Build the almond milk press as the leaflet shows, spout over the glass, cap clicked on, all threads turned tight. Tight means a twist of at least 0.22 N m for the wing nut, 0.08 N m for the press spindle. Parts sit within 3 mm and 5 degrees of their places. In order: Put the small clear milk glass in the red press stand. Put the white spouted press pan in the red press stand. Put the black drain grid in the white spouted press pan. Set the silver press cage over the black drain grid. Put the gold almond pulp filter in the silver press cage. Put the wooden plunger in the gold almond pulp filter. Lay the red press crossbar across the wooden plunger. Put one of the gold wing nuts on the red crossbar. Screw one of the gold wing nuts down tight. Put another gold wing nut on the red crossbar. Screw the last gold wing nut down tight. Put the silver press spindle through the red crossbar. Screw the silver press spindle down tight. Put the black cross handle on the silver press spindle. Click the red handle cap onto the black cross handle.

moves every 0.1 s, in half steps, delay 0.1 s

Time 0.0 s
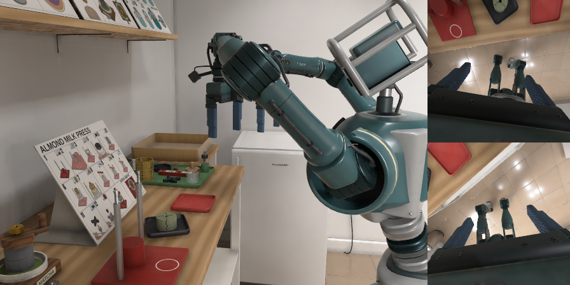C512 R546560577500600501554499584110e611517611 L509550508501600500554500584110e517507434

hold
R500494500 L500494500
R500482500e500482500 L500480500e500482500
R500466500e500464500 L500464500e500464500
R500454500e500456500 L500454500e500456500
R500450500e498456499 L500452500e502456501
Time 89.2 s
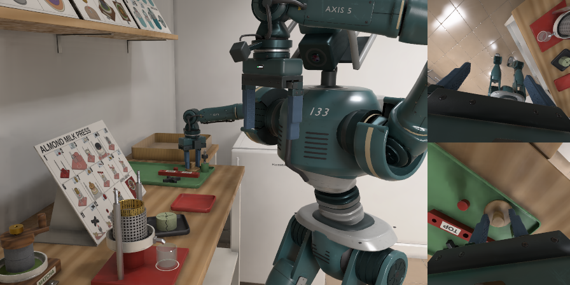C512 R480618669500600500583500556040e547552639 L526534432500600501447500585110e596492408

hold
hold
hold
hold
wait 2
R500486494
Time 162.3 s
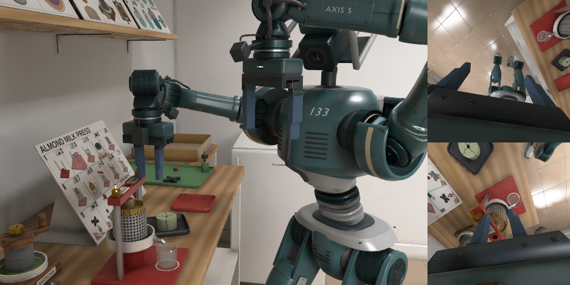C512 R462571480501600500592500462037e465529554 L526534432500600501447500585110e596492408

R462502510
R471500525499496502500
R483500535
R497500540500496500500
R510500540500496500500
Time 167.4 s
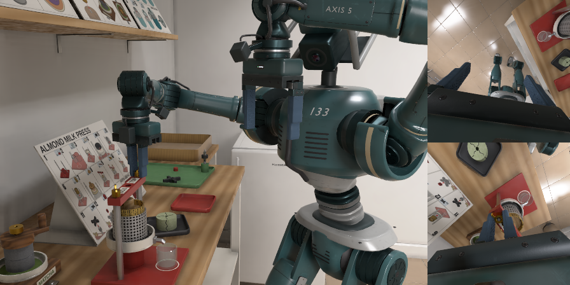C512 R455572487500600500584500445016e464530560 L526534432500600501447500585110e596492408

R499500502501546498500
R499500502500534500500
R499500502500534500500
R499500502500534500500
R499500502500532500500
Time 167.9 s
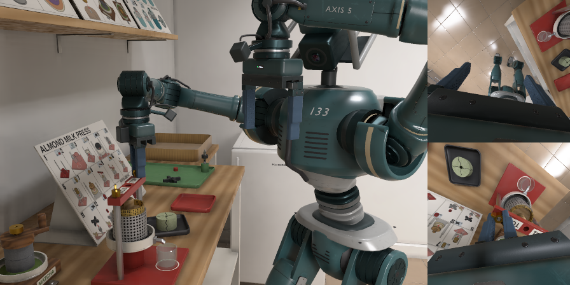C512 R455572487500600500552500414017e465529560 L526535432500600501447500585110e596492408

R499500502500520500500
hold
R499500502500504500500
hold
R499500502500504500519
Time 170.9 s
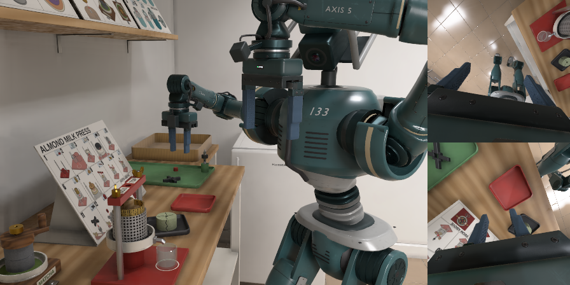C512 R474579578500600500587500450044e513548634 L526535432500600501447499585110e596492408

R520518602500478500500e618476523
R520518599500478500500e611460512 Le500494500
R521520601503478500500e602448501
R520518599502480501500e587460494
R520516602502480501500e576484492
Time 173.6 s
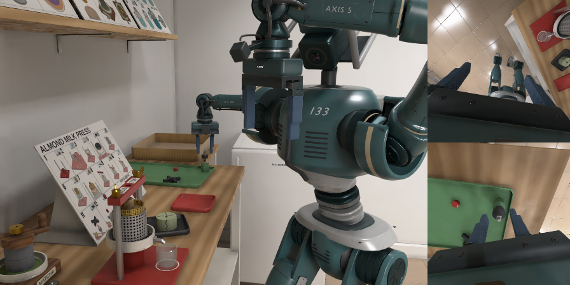C512 R493603664500600500599500510044e562546636 L526535432500600501447500585110e596492408

R500520500
hold
hold
R500498500500500500478
hold
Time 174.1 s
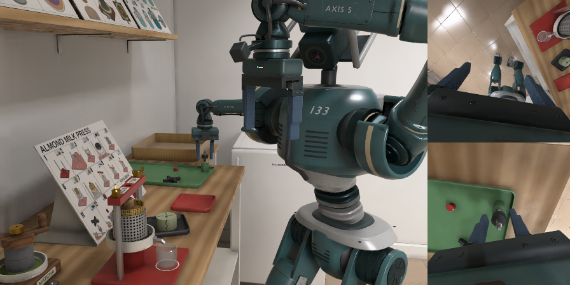C512 R493608664500600500599500511044e562548636 L526535432500600501447500585110e596491408

hold
hold
hold
hold
R500482500500500500494
R500464500
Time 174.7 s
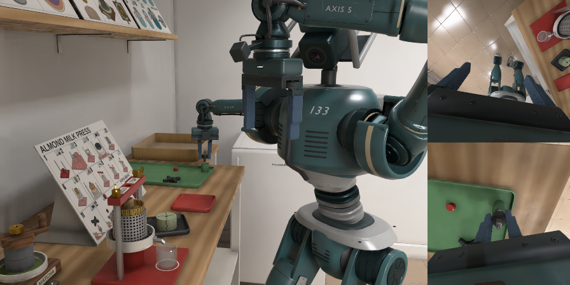C512 R493608664500600500599500511027e562548636 L526534432500600501447500585110e596491408

R501454498
R500450494500498500500
R494460479500490500500e500492500
R491472458501482498500
R485472432500480500500
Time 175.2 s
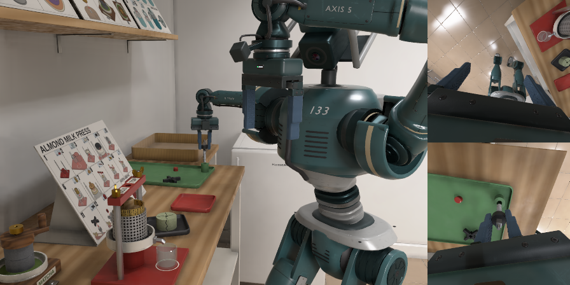C512 R492596662500600500599500514027e563544636 L526535432500600501447500585110e596491408

R478468409498480499500
R477466398498480499500e490490502
R477466398500478500500e483494504
R477466398498476499500e472498508
R476468397497476500500
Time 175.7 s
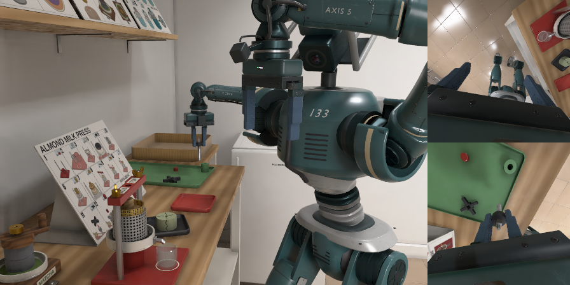C512 R487588638500600501594500533027e561542636 L526535432501600501447500585110e596492408

R476470397499476502500
R477468398500476500500
R476466400498474499500e437472506
R476468400498474499500e427482505
R477468395498474499500e412498503
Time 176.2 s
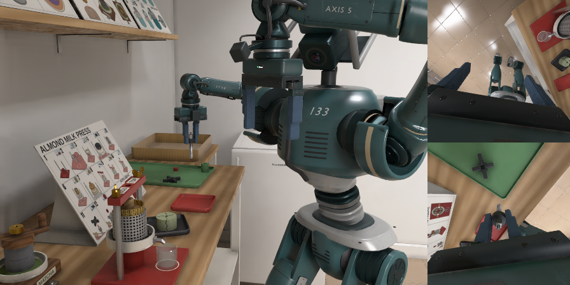C512 R480578610500600501584500554027e548537639 L526535432500600501447500585110e596492408

R477468398497474500500e399506494
R476468400500474500500
R476468400500476500500
R476468397498474499500
R478470404498476499500
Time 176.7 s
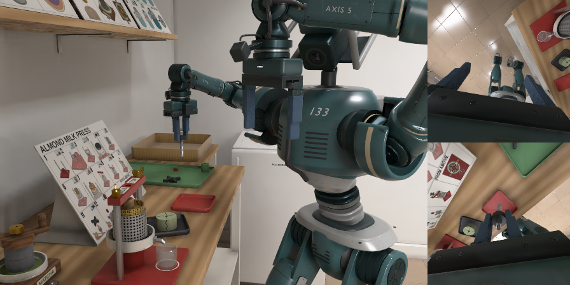C512 R473569582500600501568499573027e519538636 L526534432500600501447500585110e596492408

R485478434500484500500
R493488465499492502500
R496494480497494500500
R496496483
R494496482500496500500
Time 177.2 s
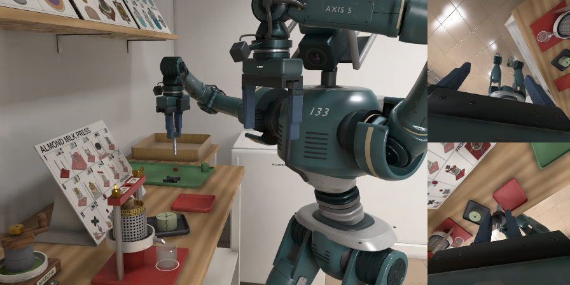C512 R470564566500600500557500582027e498542627 L526534432500600501447500585110e596492408

R496496480499494502500
R497494482500494500500e482498487
R496492483e479498482
R494492482502496501500e486484488 Le500500500
R494492482502496501500
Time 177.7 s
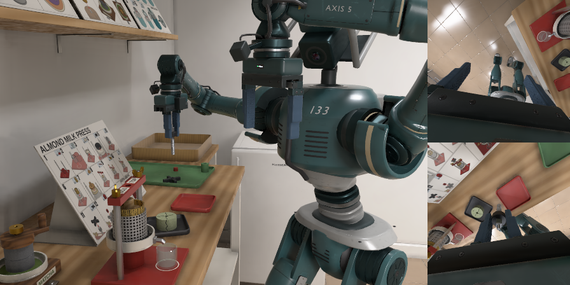C512 R469563561500600500554500584027e493542623 L526534432500600501447500585110e596491408

R494488476500494500500
R489480445500486500500
R481472415500478500500e439460434
R477468398500474500500
R476466397499472502500
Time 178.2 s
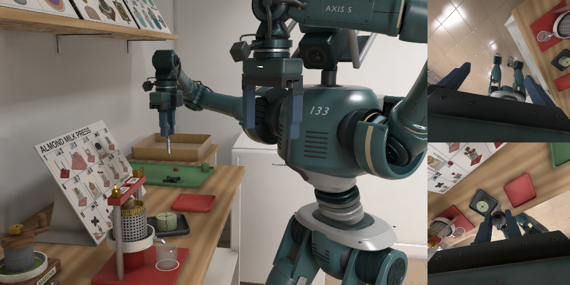C512 R466559548501600500544499590027e483536613 L526534432500600501447500585110e596491408

R477472395499472502500e454452413
R477476395499472502500e468440414
R476480397499474502500e478442415
R477482395497476500500e481454409
R477484392497476500500e486458403
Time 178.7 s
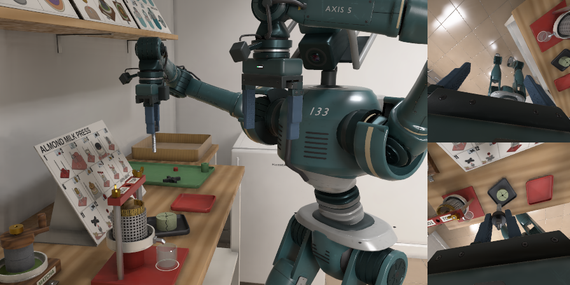C512 R459551520500600501520499598027e472521589 L526534432500600501447500585110e596492408

R475488394499476502500e493464401
R475488394499478502500e495476395
R475488394499478502500e501486392
R474494393497476500500e506494389
R474502396497476500500
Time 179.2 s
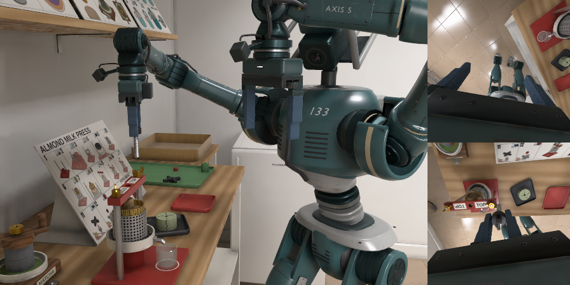C512 R452547490500600501498499600027e470513560 L526534432500600501447500585110e596492408

R478514412499478502500
R484528433499480502500
R490534462
R493534486500496500500
R497522497
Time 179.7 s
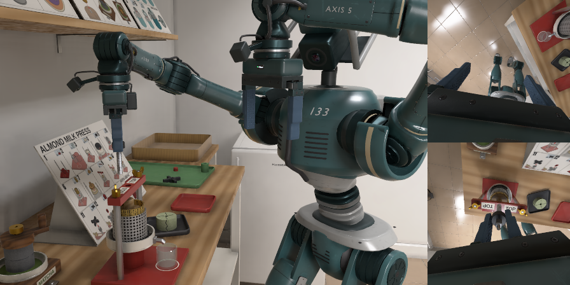C512 R447552469500600500480500598027e473515537 L526535432500600501447500585110e596492408

R500508500
hold
hold
R510502504
R519504506
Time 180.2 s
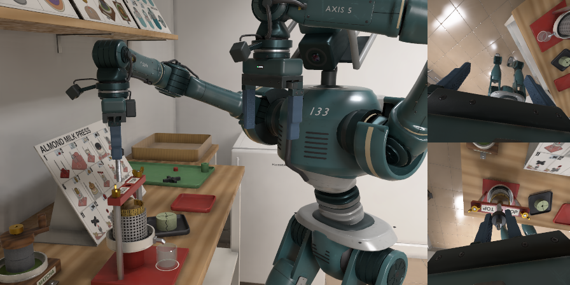C512 R447555469500600500479500598027e472517537 L526535432500600501447500585110e596492408

R519504506
R517506504498498499500
R511510502
R504512501
R500514500
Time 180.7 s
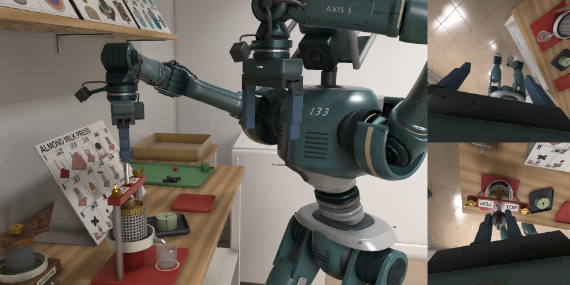C512 R451557470500600500478500598027e471517541 L526534432500600501447500585110e596492408

R500512500
hold
R499504502
hold
hold
R499502502500516500500
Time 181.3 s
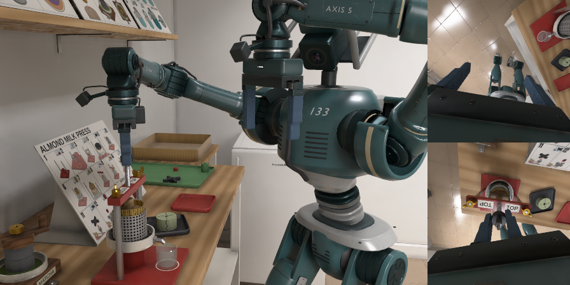C512 R452559470500600500478500598027e470518541 L526535432500600501447500585110e596492408

R499500502501538498500
R499500502501566498500
R499500502501590498500
R499500502501602498500e506484502
R500500500503604500500
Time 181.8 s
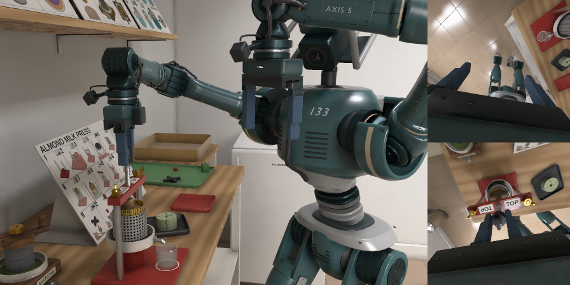C512 R452559470501600500525500597027e471518541 L526535432500600501447500585110e596492408

R500500500503604500500
R500500500501602498500
R500500500501602498500
R498500499501602498500
R498500499501604498500
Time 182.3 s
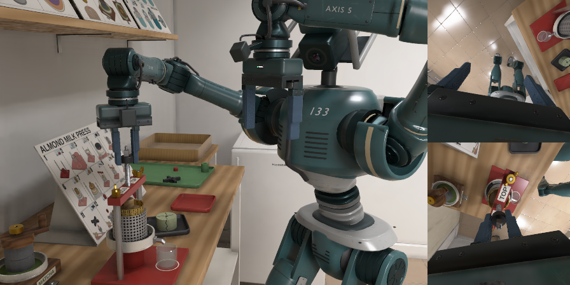C512 R452559470500600499594500533027e472514542 L526534432500600501447500585110e596492408

R498500499501604498500
R498500499501604498500e510482495
R498500499501602498500
R498500499501604498500
R496500499500604497500
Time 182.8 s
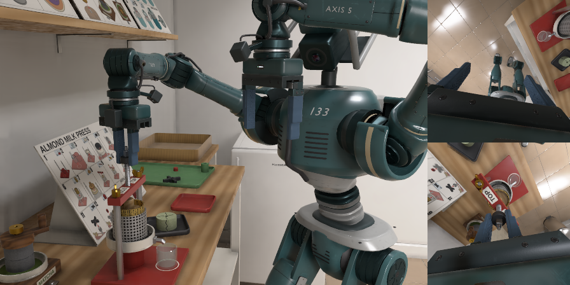C512 R452559470500600500579500439026e474510542 L526534432500600501447500585110e596492408

R496500499500604497500
R496500499501604498500
R496500499500604500500e511480496
R497500500500604500500
R497500500502602501500
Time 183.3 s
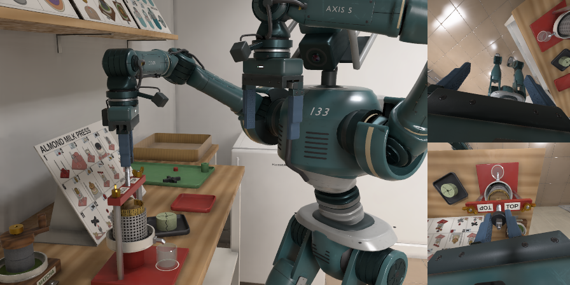C512 R452559470501600500492500400026e476507541 L526534432500600501447500585110e596492408

R497500500503602500500
R497500500501602498500
R497500500501604498500
R497500500501604498500
R497500500501596498500
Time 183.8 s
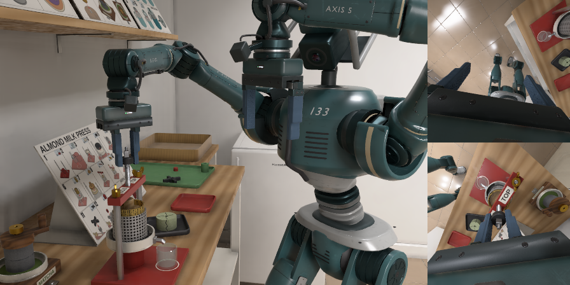C512 R452560470500600499413500451026e479503540 L526534432500600501447500585110e596492408

R499500502501558498500
R499498502501520498500
hold
hold
R499500502500500500510
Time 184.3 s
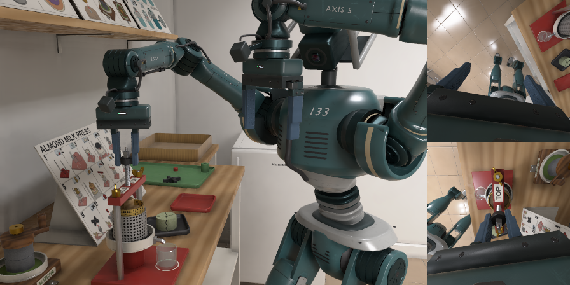C512 R452560470500600499400500496026e480501539 L526535432500600501447500585110e596492408

R499500502500500500509
hold
R500500500
R500500500501492498500
R500500500502452501500e500502497
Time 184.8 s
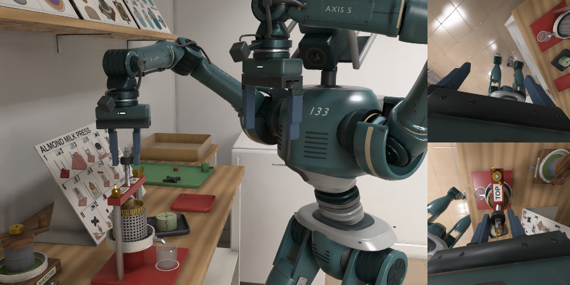C512 R451560470500600499400500496035e480501540 L526534432500600501447500585110e596492408

R500500500499412502500
R501500498499396502500
R500500500500392500500
R500500500500390500500
R500500500499392502500
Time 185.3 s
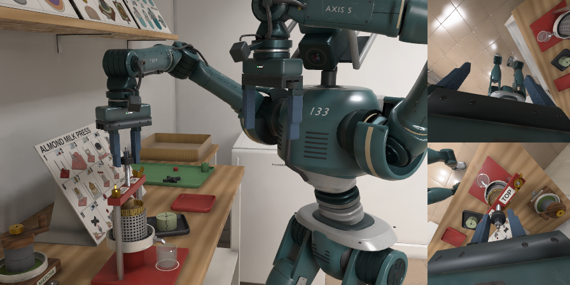C512 R451560470500600500431500428035e478504540 L526534432500600501447500585110e596492408

R500500500499392502500
R500500500499392502500
R500500500499390502500e493510502
R500502500500390500500
R500500500500390500500
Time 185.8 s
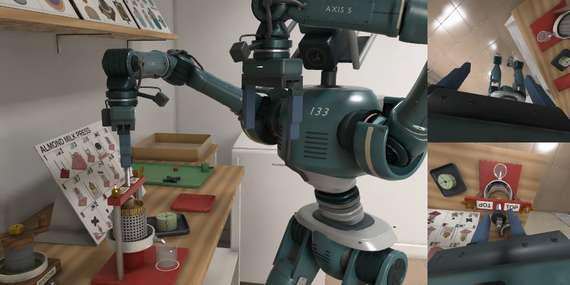C512 R451560470500600500527500404035e475509541 L526534432500600501447500585110e596492408

R500500500499392502500
R500500500499392502500
R502500501499392502500
R500500500499392502500e496508502
R499500502500392500500
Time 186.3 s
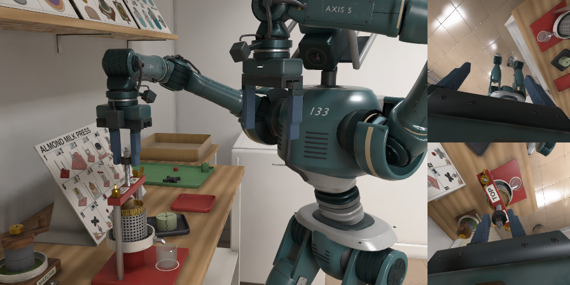C512 R452560470500600500597500476035e473513542 L526534432500600501447500585110e596492408

R500500500500392500500
R500500500499390502500
R500500500499392502500
R500500500500392500500
R500500500500392500500e498506499
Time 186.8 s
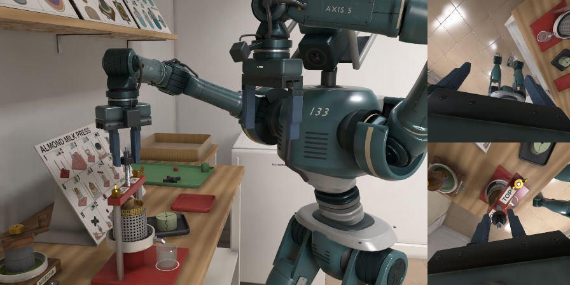C512 R451560470500600500570500571035e471516542 L526534432500600501447500585110e596492408

R500500500499392502500
R500500500499392502500
R500502500500390500500
R500502500500392500500
R500500500499392502500
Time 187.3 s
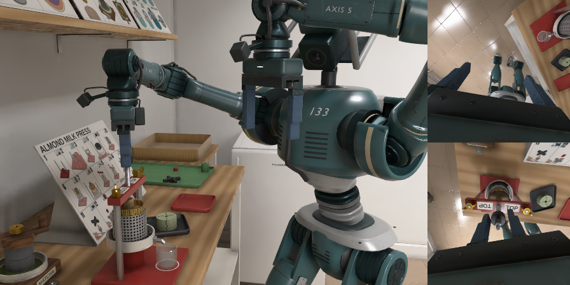C512 R451560470500600500474500597035e470519541 L526534432500600501447500585110e596492408

R500500500499392502500e499502502
R500500500500398500500
R500498500500436500500
hold
hold
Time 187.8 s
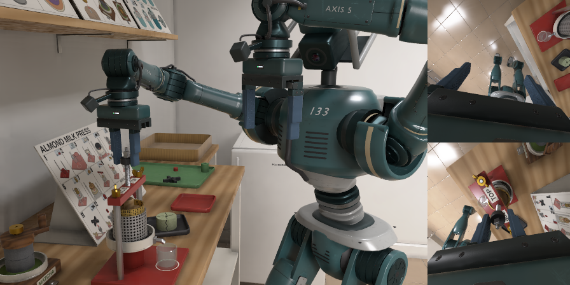C512 R451560470500600500408500540035e470521541 L526534432500600501447500585110e596492408

R500500500500500500487
hold
hold
hold
R497500500500508500500
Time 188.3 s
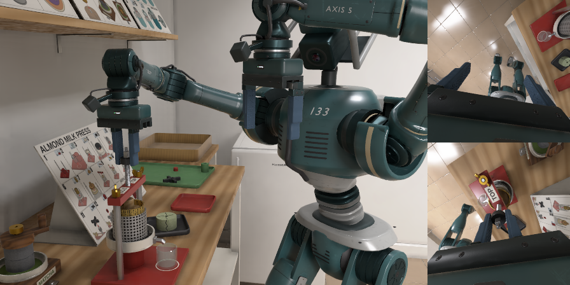C512 R452560470501600500408501539027e470521541 L526534432500600501447500585110e596492408

R497500500500548500494
R497500500500588500500
R497502500502606501500
R497502500501610498500
R497500500501610498500
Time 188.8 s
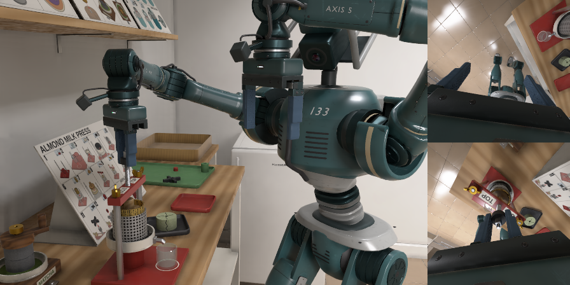C512 R452560470500600500442500582027e470520541 L526534432500600501447500585110e596492408

R497500500501610498500e504486501
R497500500501612498500
R497500500501610498500
R497500500503612500500
R497500500503610500500
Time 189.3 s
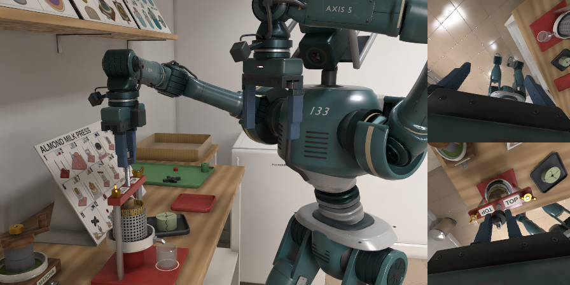C512 R452560470501600499541500591027e471517542 L526534432500600501447500585110e596491408

R497500500501612498500e507484501
R499500502501610498500
R499500502503610500500
R499500502501610498500
R499500502501610498500
